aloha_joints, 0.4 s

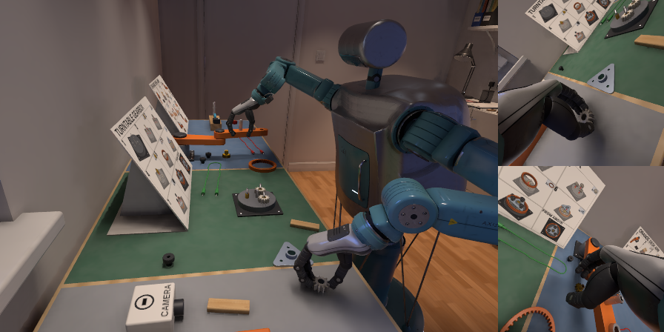R joints 139 59 -110 136 69 -87 96, 499 -249 133, 0 0 -100, 94 -34 0, 42, tips 15 18 124, 24 75 125, 7 75 125. L joints 137 109 -122 129 81 -55 -2, 430 399 28, 0 0 -100, -92 40 0, 26, tips 16 -26 124, 24 -66 126, 7 -68 125. Torso joints 131. Base. Camera 658 799 440, -17 -91 -38, -99 17 5
[2.392, 1.902, -2.128, 2.247, 1.421, -0.968, -0.035, 0.27, 0.016, -0.026, 0.124, 0.024, -0.066, 0.126, 0.007, -0.068, 0.125, 2.428, 1.027, -1.924, 2.367, 1.201, -1.517, 1.679, 0.44, 0.015, 0.018, 0.124, 0.024, 0.075, 0.125, 0.007, 0.075, 0.125, 0.131, 0.000, 0.000, 0.000]

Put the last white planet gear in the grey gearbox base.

[2.423, 1.774, -1.972, 2.276, 1.584, -1.093, -0.020, 0.12, 0.016, -0.036, 0.121, 0.023, -0.061, 0.125, 0.006, -0.062, 0.123, 2.428, 1.027, -1.924, 2.367, 1.200, -1.517, 1.678, 0.44, 0.015, 0.018, 0.124, 0.024, 0.075, 0.125, 0.007, 0.075, 0.125, 0.131, 0.000, 0.000, 0.000]
